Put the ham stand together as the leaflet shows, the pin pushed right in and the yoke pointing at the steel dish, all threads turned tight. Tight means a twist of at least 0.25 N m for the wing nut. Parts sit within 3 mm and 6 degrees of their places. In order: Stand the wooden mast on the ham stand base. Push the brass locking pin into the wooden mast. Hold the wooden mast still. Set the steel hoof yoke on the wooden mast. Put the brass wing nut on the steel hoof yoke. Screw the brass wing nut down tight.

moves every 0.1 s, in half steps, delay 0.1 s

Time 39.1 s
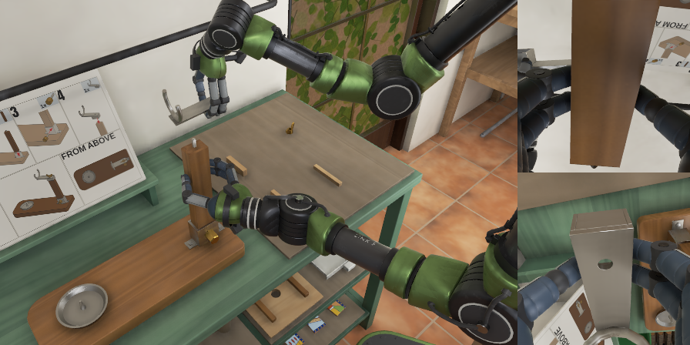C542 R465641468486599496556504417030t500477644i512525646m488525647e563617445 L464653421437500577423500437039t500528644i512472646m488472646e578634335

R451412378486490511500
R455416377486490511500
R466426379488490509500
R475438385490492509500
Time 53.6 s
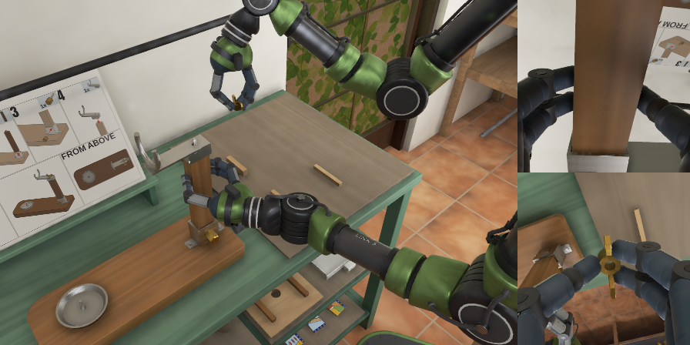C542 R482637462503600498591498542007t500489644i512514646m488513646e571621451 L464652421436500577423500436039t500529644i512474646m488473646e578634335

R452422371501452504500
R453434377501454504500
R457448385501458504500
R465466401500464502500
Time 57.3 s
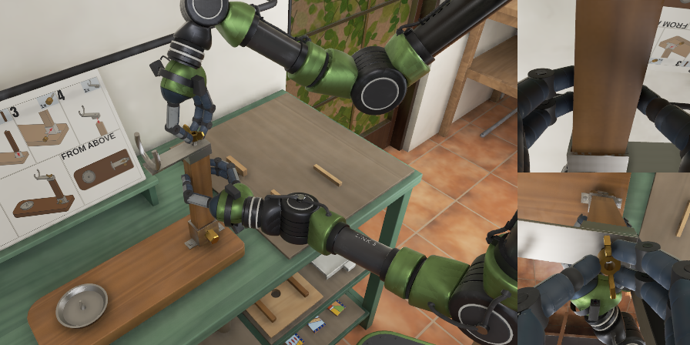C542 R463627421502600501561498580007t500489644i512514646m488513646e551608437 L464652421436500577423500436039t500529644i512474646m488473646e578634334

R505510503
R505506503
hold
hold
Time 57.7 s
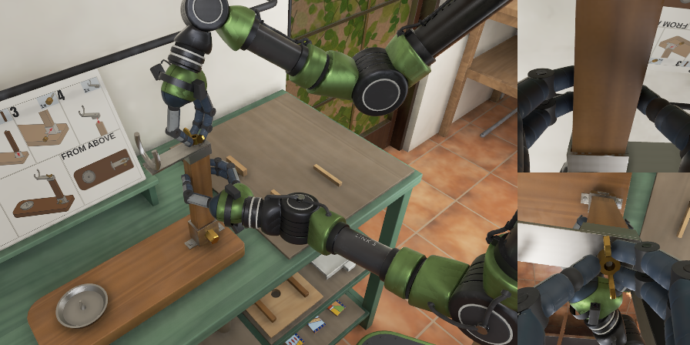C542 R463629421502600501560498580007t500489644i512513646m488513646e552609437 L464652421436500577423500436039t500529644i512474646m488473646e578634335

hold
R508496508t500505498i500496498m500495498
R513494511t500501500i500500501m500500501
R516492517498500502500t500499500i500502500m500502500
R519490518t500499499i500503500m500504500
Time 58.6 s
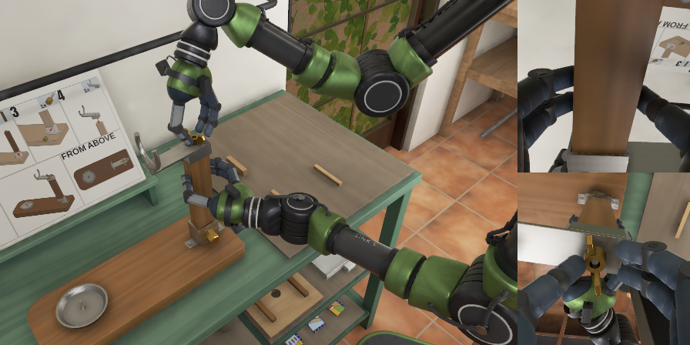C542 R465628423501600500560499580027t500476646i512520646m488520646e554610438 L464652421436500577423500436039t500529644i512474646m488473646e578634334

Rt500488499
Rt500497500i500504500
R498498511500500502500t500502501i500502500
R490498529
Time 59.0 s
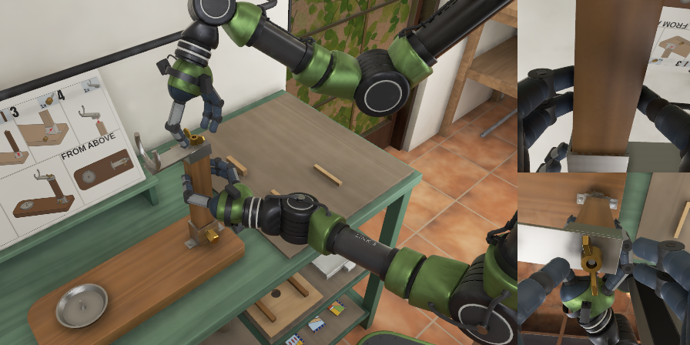C542 R466628424501600500561499580050t500464645i512531647m488531647e554610438 L464652421436500577423500436039t500529644i512474646m488473646e578634335

R492496547
R503496559
R525498554
R547498543
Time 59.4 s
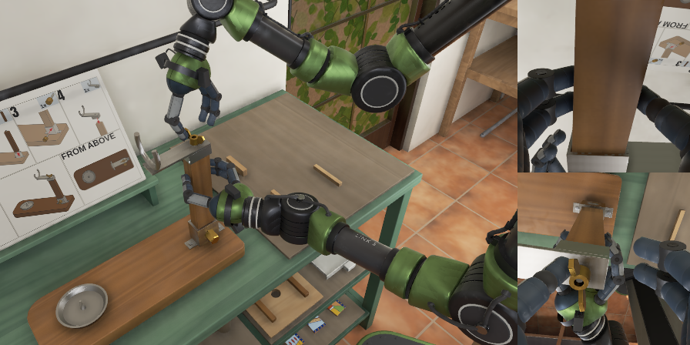C542 R464627430500600500560500580049t500465646i512532647m488532647e553609440 L464652421436500577423500436039t500529644i512474646m488473646e578634335

R562500521
R567500495t500504499
R556500467500500500500t500505499
R535498445
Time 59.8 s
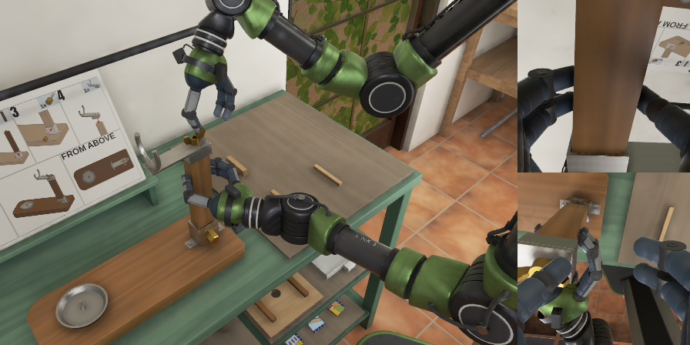C542 R473628433500600500561500579049t500466645i512532647m488532647e558614442 L464652421436500577423500436039t500529644i512474646m488473646e578634334

R506498437
R478498441
R456500459
R443500482t500497501
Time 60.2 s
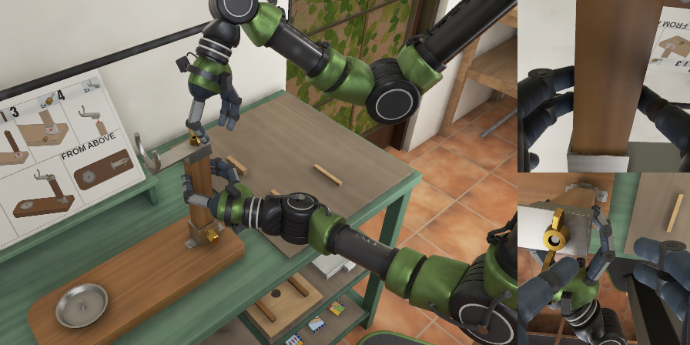C542 R473628424500600500561500579043t500471645i512532647m488532647e560615438 L464652421436500577423500436039t500529644i512474646m488473646e578634334

R443498511t500496501
R453498537t500495501
R476496557
R503498565t500497500
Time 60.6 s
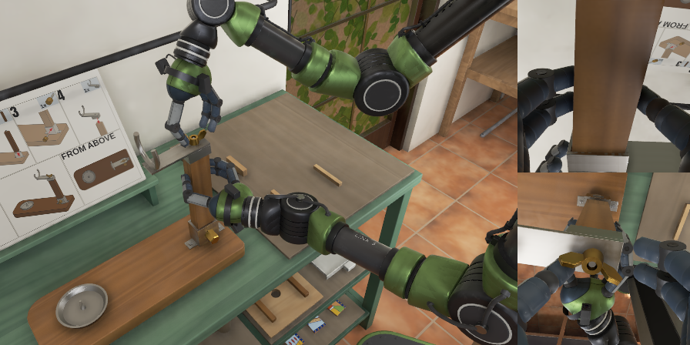C542 R464628425500600500560500580048t500467646i512532647m488532647e553610438 L464653421436500577423500436039t500529644i512474646m488473646e578634335

R528498559
R551498544t500501500
R564498518t500503500
R568500491t500505500
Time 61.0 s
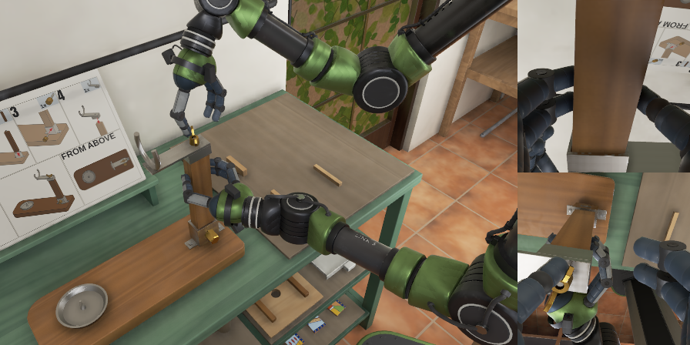C542 R468628434500600500561500580053t500462646i512532647m488532647e555611442 L464652421436500577423500436039t500529644i512474646m488473646e578634335

R555500465t500506499
R535500445t500505499
R506500437t500503499
R478498439
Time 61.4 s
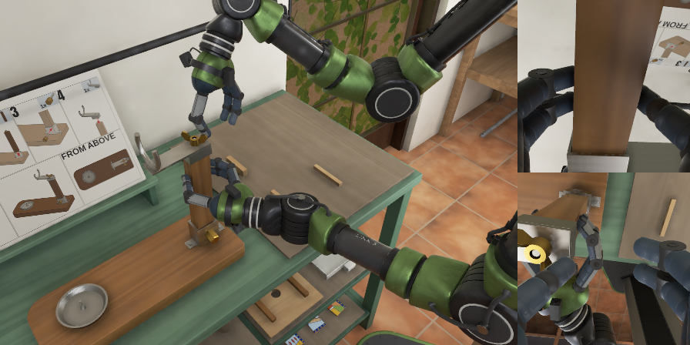C542 R475628429499600500561500579045t500469645i512532647m488532647e561616441 L464652421436500577423500436039t500529644i512474646m488473646e578634334

R457498456t500499501
R443498482t500497501
R443498511t500495501
R454498539
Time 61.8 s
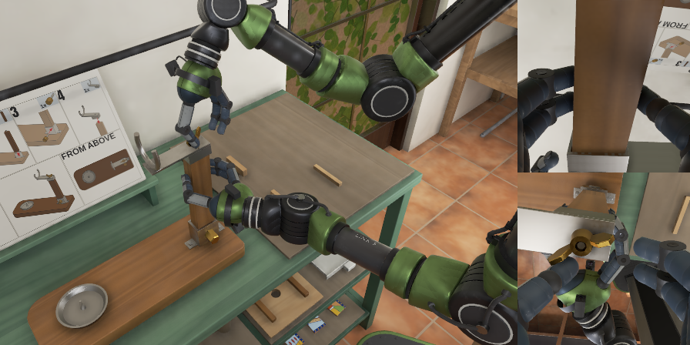C542 R468628423500600500561500579044t500470645i512532647m488532647e557613437 L464652421436500577423500436039t500529644i512474646m488473646e578634335

R476498557t500496501
R503498565t500497500
R530498559t500499500
R551498544
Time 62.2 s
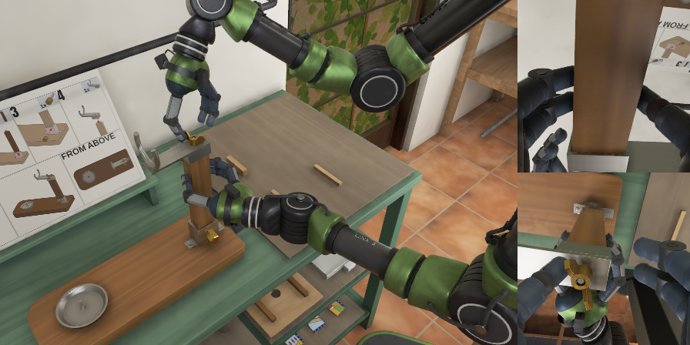C542 R464628431500600500560500580051t500463646i512532647m488532647e553609440 L464653421436500577423500436039t500529644i512474646m488473646e578634335

R564498518t500503500
R566500491t500505500
R555498465t500506499
R534498443t500505499
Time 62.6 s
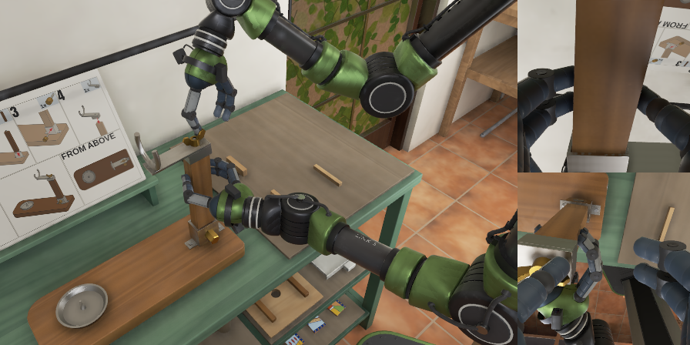C542 R473628433499600500561500579050t500465646i512532647m488532647e558614442 L464652421436500577423500436039t500529644i512474646m488473646e578634334

R506500437t500503499
R478500439
R456500459
R443498482t500497501
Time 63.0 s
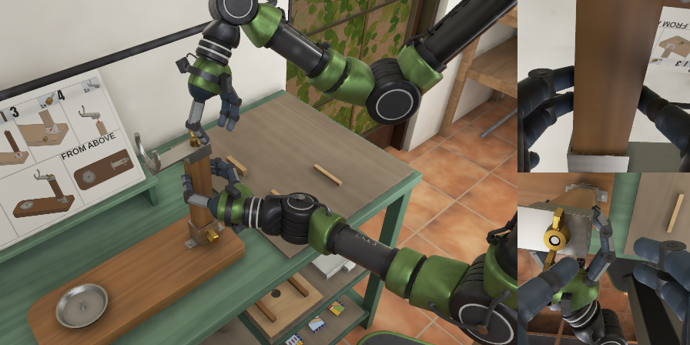C542 R473628424500600500561500579043t500471644i512532647m488532647e560615438 L464652421436500577423500436039t500529644i512474646m488473646e578634334

R443498513t500495501
R454498539t500495501
R476498557t500495501
R503498565
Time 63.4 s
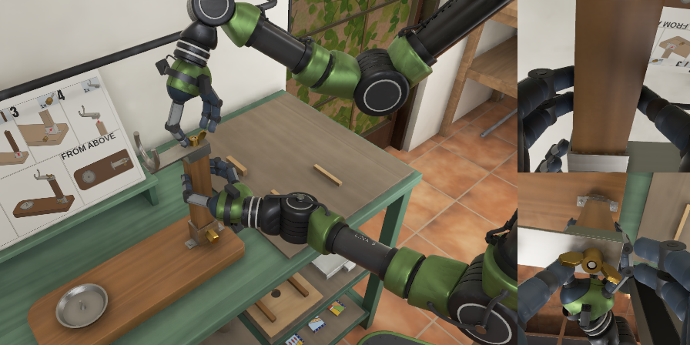C542 R464628426500600500560500580048t500467645i512532647m488532647e554610438 L464653421436500577423500436039t500529644i512474646m488473646e578634335

R530496559
R553498543t500502500
R566498518t500504500
R568500491t500506499
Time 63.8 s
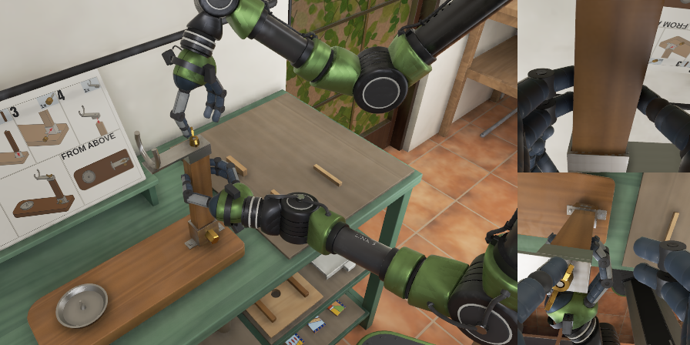C542 R468628434500600500561500580053t500461646i512532647m488532647e555611442 L464653421436500577423500436039t500529644i512474646m488473646e578634335

R555500465t500507499
R535500445t500506499
R508500437
R480498439
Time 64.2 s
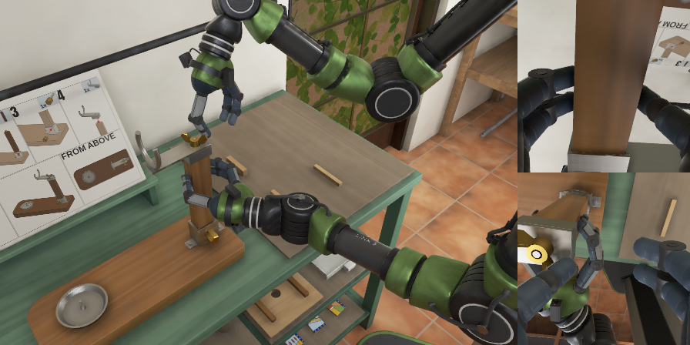C542 R475628429499600500561500579044t500470645i512532647m488532647e561616441 L464652421436500577423500436039t500529644i512474646m488474646e578634334

R458500458t500498500
R443498482t500496501
R443500509t500494501
R450498532t500494501
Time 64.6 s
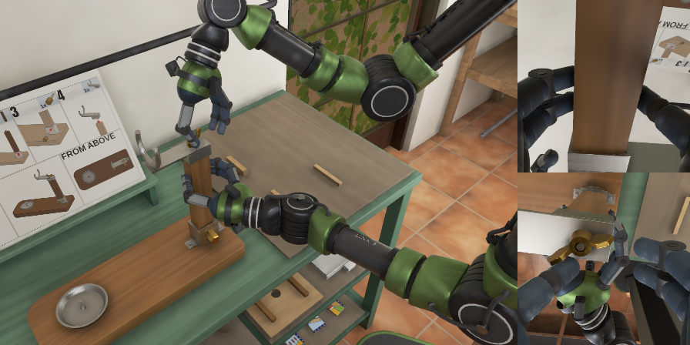C542 R468628423500600500561500579044t500471645i512532647m488532647e557613437 L464652421436500577423500436039t500529644i512474646m488473646e578634335

R468498546t500495501
R487496552t500497500
R505496548
R516498542
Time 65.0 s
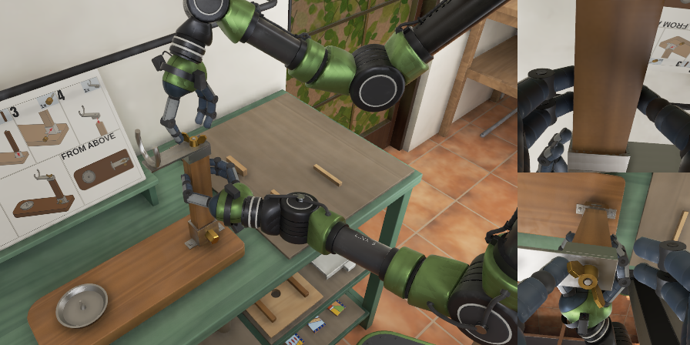C542 R462628428500600500560500580050t500464646i512532647m488532647e552609440 L464653421436500577423500436039t500529644i512474646m488473646e578634335

R524500531t500503500
R528498522
R533498517t500505500
R540498511t500506499
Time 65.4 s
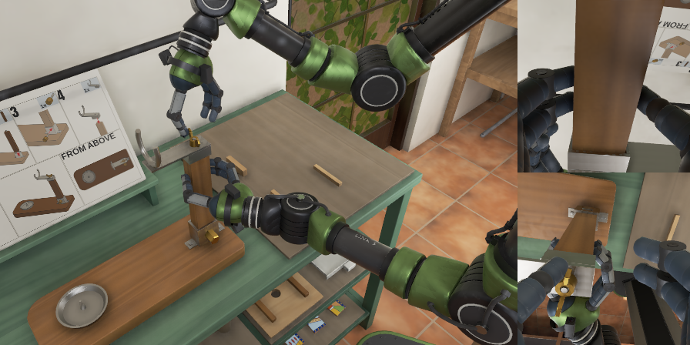C542 R465628434500600500561500580053t500462646i512532647m488532647e554610442 L464652421436500577423500436039t500529644i512474646m488473646e578634335

R543500507t500507499 Lt500469489m500525491
R541500501t500509499
R536500498t500511499
Rt500513498
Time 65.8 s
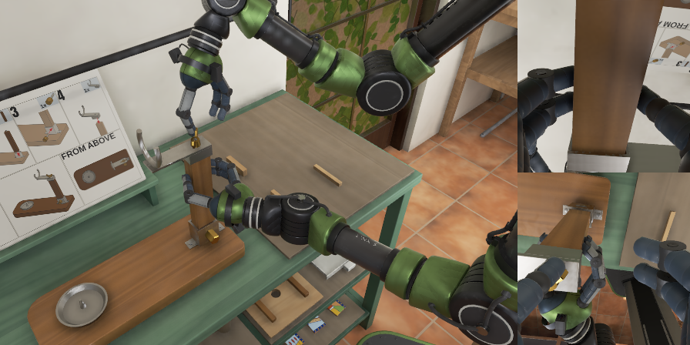C542 R469628435499600500562501579055t500459646i512532647m488532647e557613443 L465652421436500577423500436039t500529645i512474646m488473646e578634334

R522500497t500515498
Rt500516498
Rt500517498
Rt500518497
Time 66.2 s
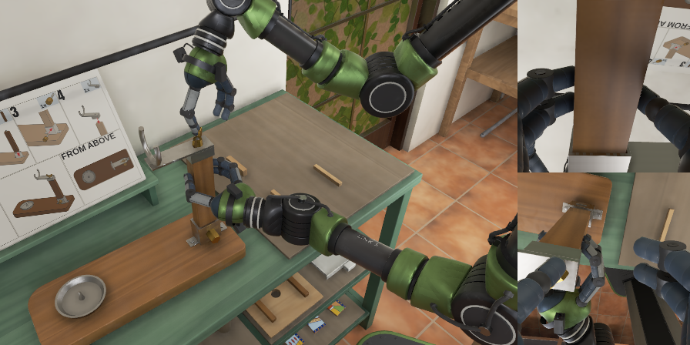C542 R471628435499600500562501578054t500460646i512532647m488532647e558614443 L466652422438500578422500438039t500529645i512473645m488473645e579634334

R512500497t500519497 Lt500472489i500522493m500523492
R493500497t500519496 Lt500478493i500517495m500519494
R473498500t500519496 Lt500485496i500513497m500514496
R469492501t500518496 Lt500490498i500509499m500511498
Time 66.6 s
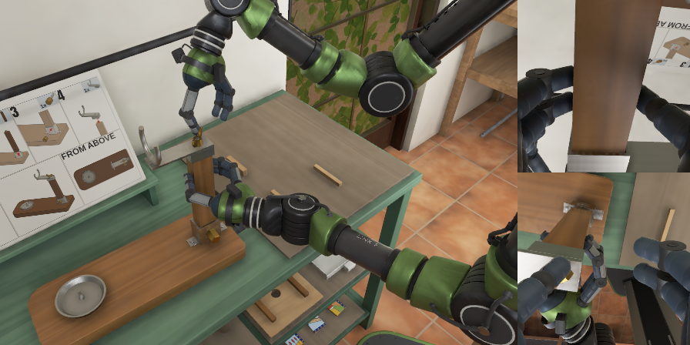C542 R470628435499600500562500578048t500467645i512532647m488532647e558614442 L465653422438500578422500438039t500528645i512473645m488472645e579634334

R474484502 Lt500492499i500507500m500508499
R484476500t500496501 L500498500500498500500t500493499i500505500m500506500
R494470499t500488503 Lt500494499i500503500m500504500
R500476498t500488503 Lm500503500
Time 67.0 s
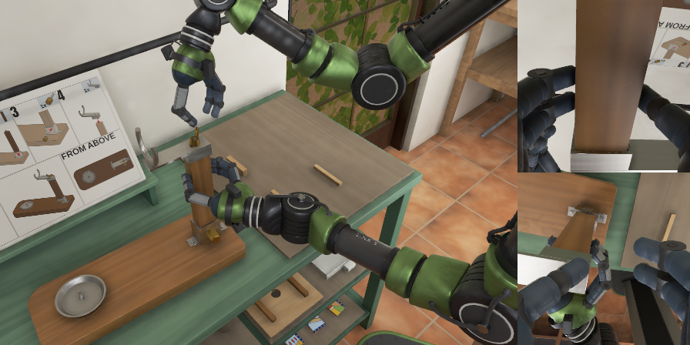C542 R466626435500600500561500579037t500478643i512532647m488532647e554610443 L465653422437500578422500437041t500531646i512473646m488473646e578634334

Rt500492502 L504498499t500495499i500502500
Lm500502500
Rt500498500 Lt500496499
Li500502499
hold
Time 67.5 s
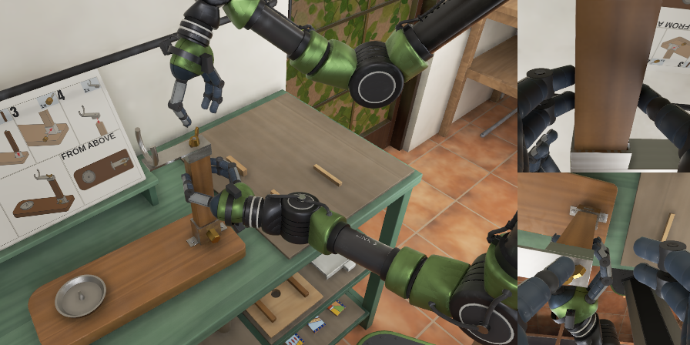C542 R465624435500600500561500580047t500468646i512532647m488532647e552609443 L465653422437500577423500437042t500531646i512472647m488472646e578634334

hold
hold
R502498498 Li500502500
Lm500502500
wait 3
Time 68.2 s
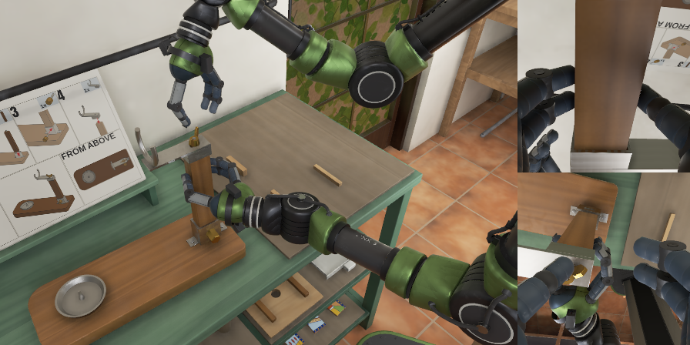C542 R465624435500600500561500580048t500467645i512532647m488532647e552608443 L465653422437500577423500437042t500531646i512472646m488472647e578634334

R509490502500502500500 L504500499t500498500i500501500m500501500
R515484505498504502500 L504502499t500501500i500501500m500501500
R528480508498510502500 L504504499t500502500i500498500m500498500
R543484511498516502500 L503506497t500503500i500497500m500497500
R563498514500522502500 L507504494t500503500i500495500m500495500
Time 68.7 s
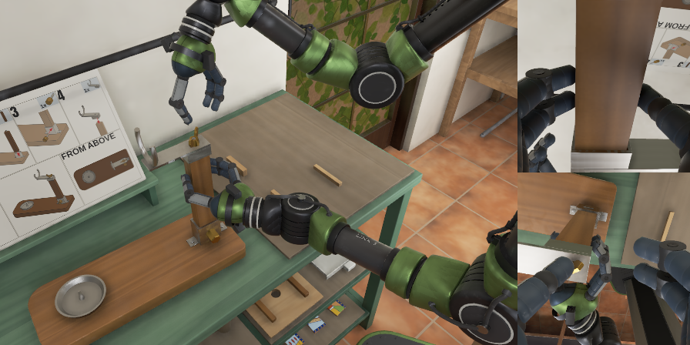C542 R467622435499600500562501578048t500467645i512532647m488532647e553609443 L465653422437500577423500437044t500532646i512471646m488471647e578634334

R582514518500528500500 L510502491t500507500i500492500m500492500
R598538516500534500500 L515500484t500508500i500490500m500490500
R608556514500538498500 L521498477
R605566511500536498500 L531496464
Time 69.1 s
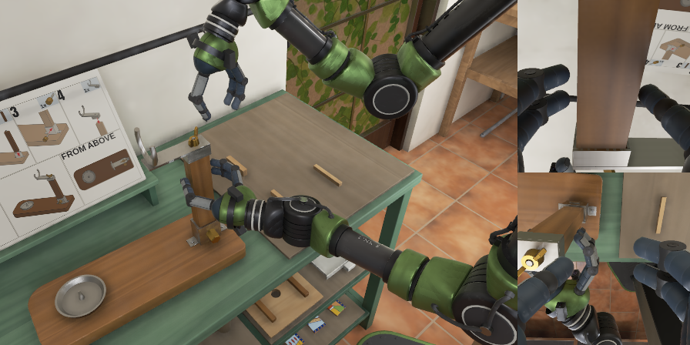C542 R478623438498600500573502569048t500467645i512532647m488532647e562617443 L466654420437500577423500437058t500539646i512463647m488463647e579634334

R594566507500532498500 L542494451
R579558504499528496500 L548492442
R564550502499522496500 L550494439
R549538501502516498500 L542494449
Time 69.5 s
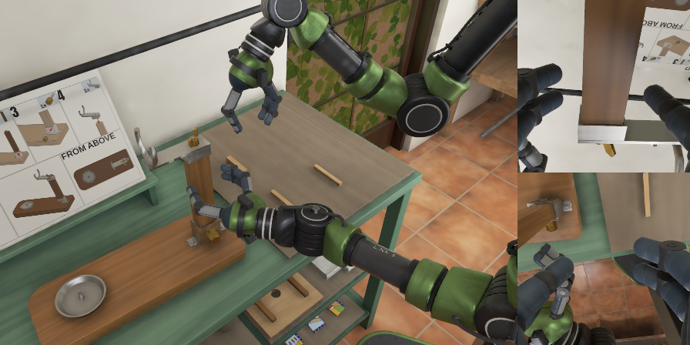C542 R492633439499600500583501555048t500467645i512532647m488532647e580627442 L470653415437500577423500437065t500542646i512459646m488459647e586634328

R535528500502512498500 L532496462
R523516501 L521496477
hold
hold
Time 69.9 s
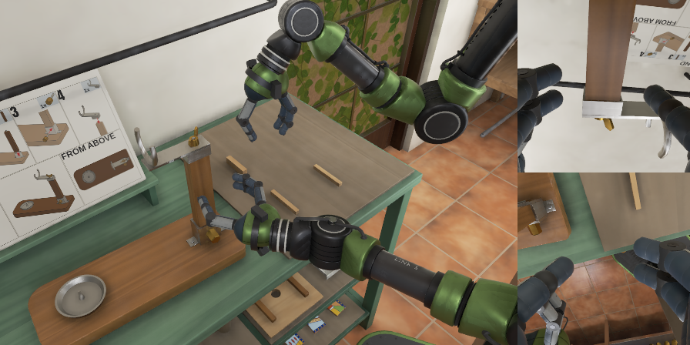C542 R500639440500600500588500547048t500467645i512532647m488532647e587630441 L477653407437500577423500437066t500542646i512459646m488459647e593633323

hold
hold
hold
hold
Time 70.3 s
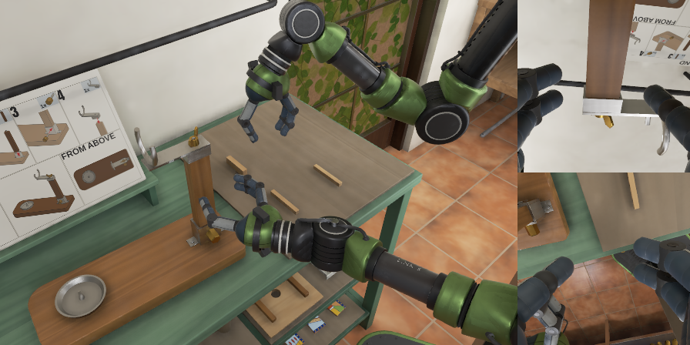C542 R500640440501600500589499546048t500467645i512532647m488532647e588630441 L478652406437500577423500437066t500542646i512459646m488459647e593633323

hold
hold
hold
hold
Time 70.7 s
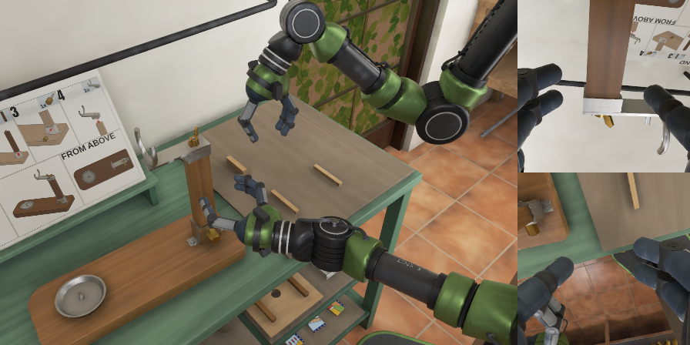C542 R500640440501600500589499546048t500467645i512532647m488532647e588630441 L478652406437500577423500437066t500542646i512459646m488459647e593632323

hold
hold
hold
hold
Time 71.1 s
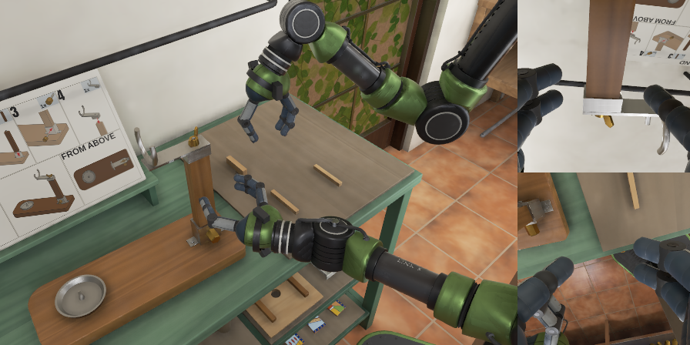C542 R500640440501600500589499546048t500467645i512532647m488532647e588630441 L478652406437500577423500437066t500542646i512459646m488459647e593633323

done
